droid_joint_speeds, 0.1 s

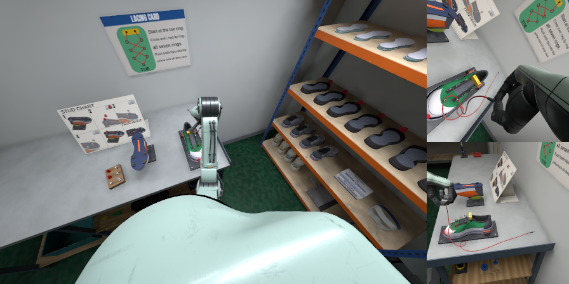R joints 30 26 122 12 -110 -35, 574 -241 260, 3 -27 -96, 99 13 -1, 0, tips 22 48 129, 25 63 131, 8 54 76, -13 51 68. Torso joints 712. Base. Camera 94 -34 822, 51 -28 -81, -48 -88 0

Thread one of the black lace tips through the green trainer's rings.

[-0.38, -0.09, -0.16, 0.31, 0.00, -0.14, 1.00, 0.000, 0.000, 0.000, 0.000, 0.000, 0.000, 0.000, 0.000, 0.000, 0.000, 0.000, 0.000, 0.000, 0.000, 0.000, 0.00]
